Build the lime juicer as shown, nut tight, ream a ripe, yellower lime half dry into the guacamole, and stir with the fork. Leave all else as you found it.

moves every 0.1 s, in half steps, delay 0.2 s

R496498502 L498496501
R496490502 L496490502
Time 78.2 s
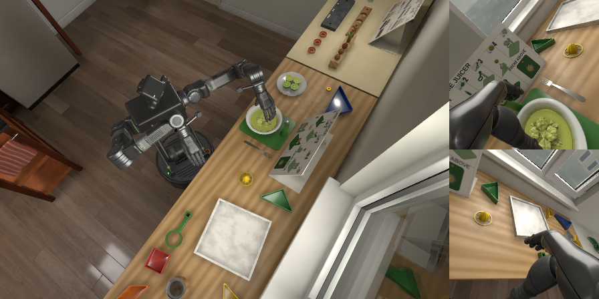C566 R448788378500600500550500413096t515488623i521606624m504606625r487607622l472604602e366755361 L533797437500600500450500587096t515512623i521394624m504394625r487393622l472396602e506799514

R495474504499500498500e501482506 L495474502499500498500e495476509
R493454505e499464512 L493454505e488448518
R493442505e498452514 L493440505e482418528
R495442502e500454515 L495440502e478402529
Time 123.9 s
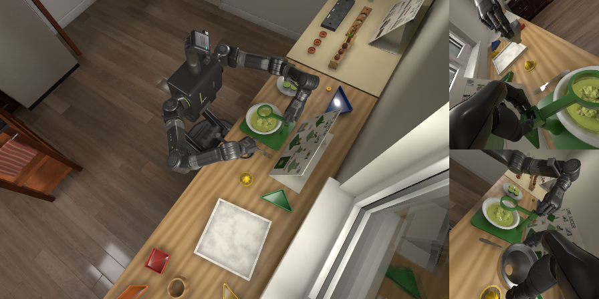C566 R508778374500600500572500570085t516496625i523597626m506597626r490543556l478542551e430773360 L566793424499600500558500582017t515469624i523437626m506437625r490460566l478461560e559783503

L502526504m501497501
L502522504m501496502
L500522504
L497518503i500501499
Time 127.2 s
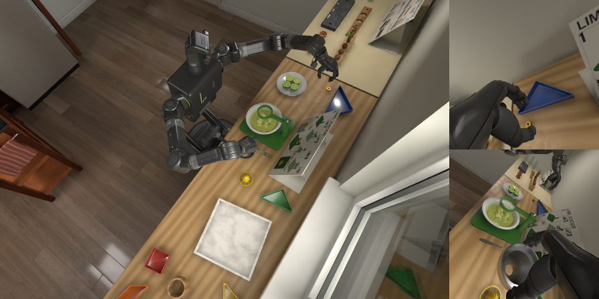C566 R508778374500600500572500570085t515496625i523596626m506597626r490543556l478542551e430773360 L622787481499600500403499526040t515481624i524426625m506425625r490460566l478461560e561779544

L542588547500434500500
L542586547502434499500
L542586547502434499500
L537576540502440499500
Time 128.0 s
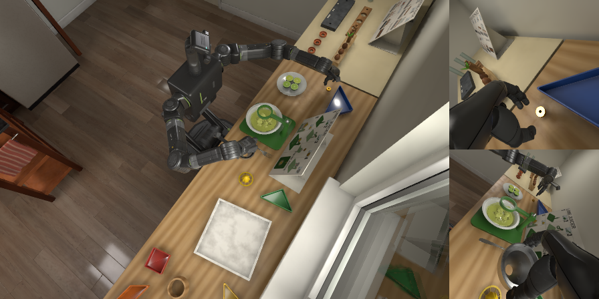C566 R508778374500600500572500570085t515496625i523596626m506597626r490543556l478542551e430773360 L639820499499600500418499442040t515481624i524426625m506425625r490460566l478461560e562789538

hold
hold
hold
hold
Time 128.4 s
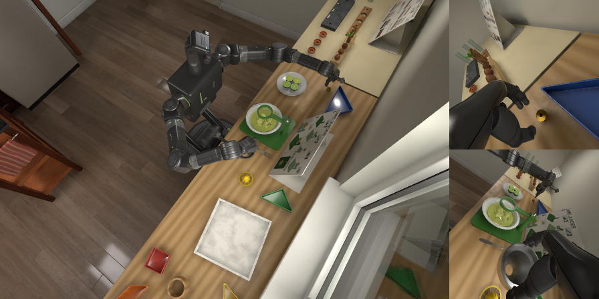C566 R508778374500600500572500570085t515496625i523596626m506597626r490543556l478542551e430773360 L642825501499600500426499433040t515481624i524426625m506425625r490460566l478461560e562791534

hold
L497496499
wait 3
Rt500519501i499489501 L504520498499500498500
L512544497e500512489
L514558496e498516486
L509550496
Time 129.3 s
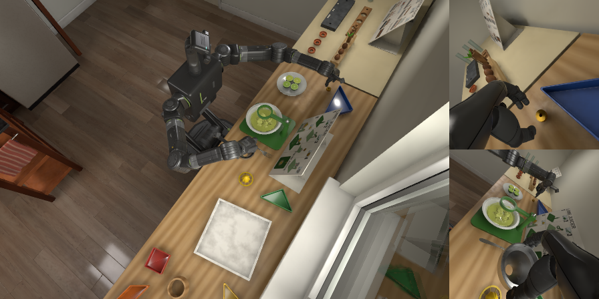C566 R508778374500600500572500570085t515496625i523596626m506597626r490543556l478542551e430773360 L642826501500600500426500433040t515481624i524426625m506425625r490460566l478461560e562791534

L504542498
L498534501501500497500
L496520502
hold
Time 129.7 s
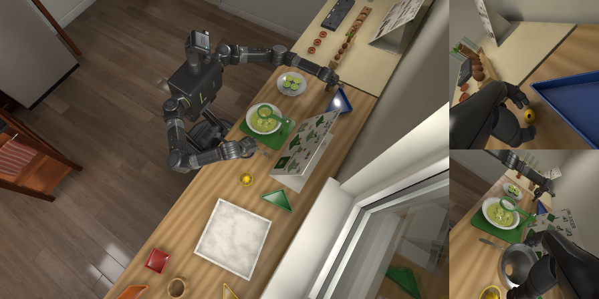C566 R508778374500600500572500570085t515496624i523596626m506597626r490543556l478542551e430773360 L644837500500600500426500433040t515481624i524426625m506425625r490460566l478461560e562794532

hold
Lt500497500i500502500m500503500
Lt500495500i500505500m500505500
Rt500518502i499490501 Lm500505500
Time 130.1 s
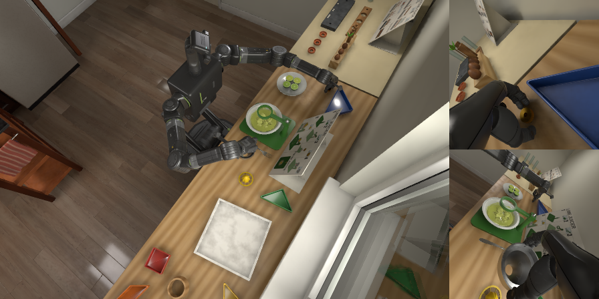C566 R508778374500600500572500570085t515496624i523596626m506597626r490543556l478542551e430773360 L644840500501600500426501433040t515481624i524426625m506426625r490460566l478461560e562796532

Lt500496500i500505500m500505500
Lt500497500i500505500m500505500
Lt500497500i500505500m500505500
Lt500497500i500505500m500505500
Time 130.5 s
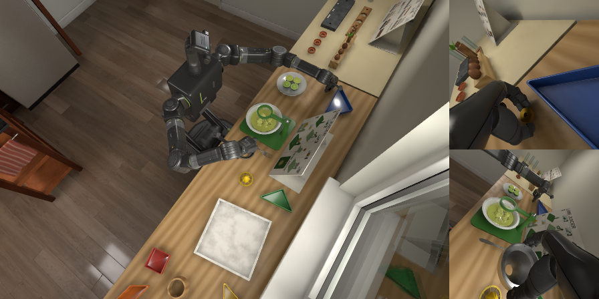C566 R508778374500600500572500570085t515496625i523596626m506597626r490543556l478542551e430773360 L644840500501600500426501433028t515475624i524432625m506432625r490460566l478461560e562796532

Lt500496500i500505500m500505500
Lt499500500i500501500m500501500
Lt500494498i499502499m500502498r500500499l501500499
Lt501488497i499504498m500505497r500500497l501500497
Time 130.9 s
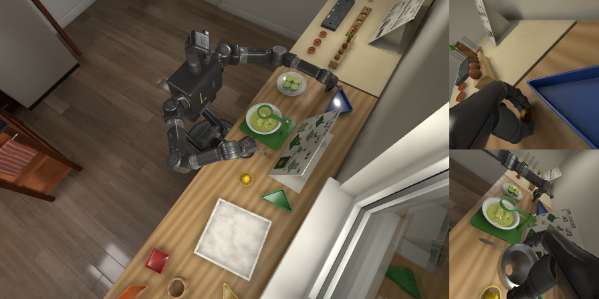C566 R508778374500600500572500570085t515496625i523596626m506597626r490543556l478542551e430773360 L644840500501600500426501433022t515474625i524437626m506436626r490460566l478461560e562796532

Rt501519502i499489501 Lt502485496i499506498m499507497
Lr500500497l501500497
Lt501487497r500500497
Li499507498m500507498r500500497l500500498
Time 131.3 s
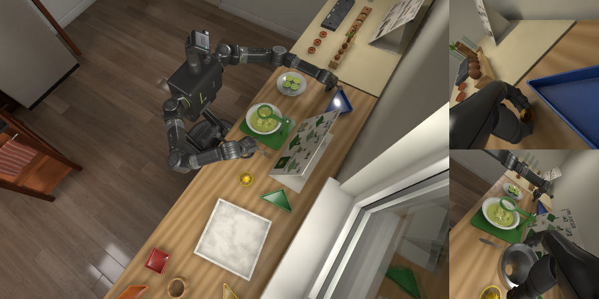C566 R508778374500600500572500570085t515496625i523596626m506597626r490543556l478542551e430773360 L644840500501600500426501433020t515472624i524437625m506436625r490460564l479461557e562796532

Lr500500497l500500498
hold
Lr500499497l500499498
L498484501
L498460501
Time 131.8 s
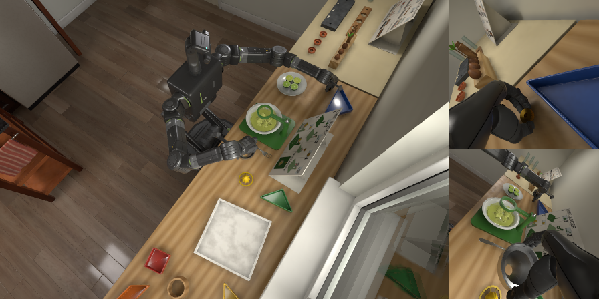C566 R508778374500600500572500570085t515496625i523596626m506597626r490543556l478542551e430773360 L644840500501600500426501433020t516472624i524437625m506437625r490460560l479461554e562796532

L495434498500502500500r500499498l500499498
L489416494500504500500
L470418476500512500500
L442432447500524500500t500487496r499499499
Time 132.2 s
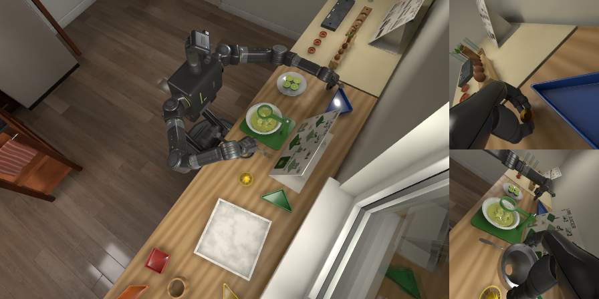C566 R508778374500600500572500570085t515496625i523596626m506597626r490543556l478542551e430773360 L644833500501600500426501433020t516472624i524437625m506437625r490459557l479459552e562793532

L419450424500532500500e499492522
Rt502519501 L408458416501536502500e499492513
L407458418501536502500
L407458417501538502500
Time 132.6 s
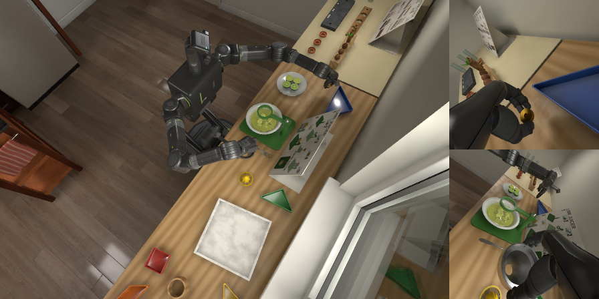C566 R508778374500600500572500570085t515496625i523596626m506597626r490543556l478542551e430773360 L635820491501600500417501444020t515472624i524437625m506437625r490458556l478459551e562790536

L408460416501538502500
Rt501518502 L408458414499538503500
Rt501517502i498490501m500493500 L408458414498538501500e503486468
L408458416500536500500e502478464
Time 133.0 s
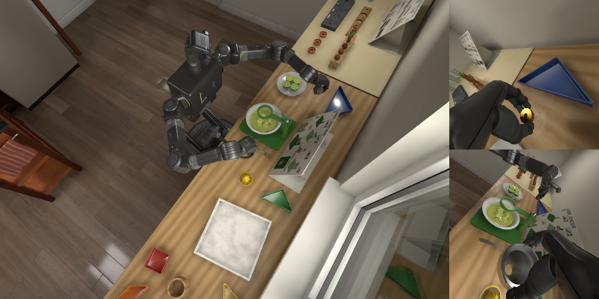C566 R508778374500600500572500570085t516496624i523596625m506597626r490543556l478542551e430773360 L617812475501600501406501467020t515472624i524437625m506437625r490458556l478459551e562789535

L409458418500536500500e502460464
L409456418501538502500e499442463
Rt500519502i499489502m501492500 L407458418501538502500e497432462
L409458418499536503500e494450452
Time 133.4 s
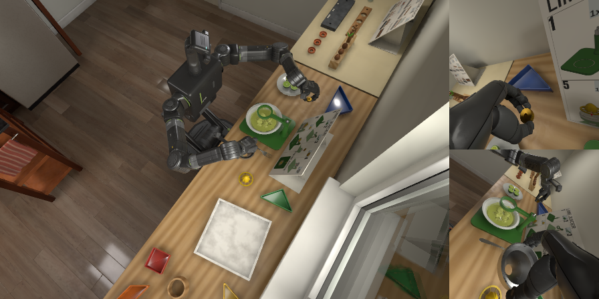C566 R508778374500600500572500570085t516496625i523596625m506597626r490543556l478542551e430773360 L599804457501600500400501492020t515472624i524437625m506437625r490458556l478459551e563784529

L411460421499536503500e493464449
L413460420498536501500e488458444
L425464433500530500500e487458455
L443472449500524500500e488470464
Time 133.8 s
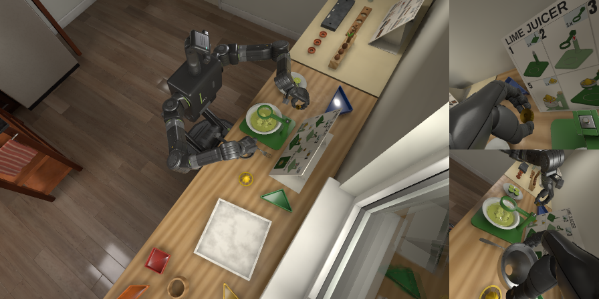C566 R508778374500600500572500570085t516496625i523597626m506597626r490543556l478542551e430773360 L580796441500600501402500518020t515472624i524437625m506437625r490458556l478459551e562774520

L466482471498514501500e493490475
L484492489498506501500e497496488
Le500500500
hold
